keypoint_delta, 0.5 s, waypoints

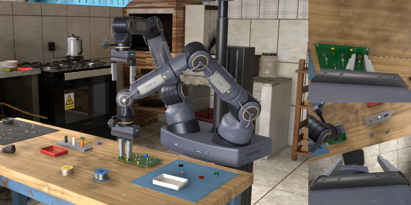R -127 237 1700, 0 100 0, -68 0 74, 110. L -107 512 1535, 0 100 0, -80 0 59, 24. Camera 533, 0 19 98, 100 -1 0

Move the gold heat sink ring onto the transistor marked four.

R500500500500500500500500500 L500456500500500500500500500
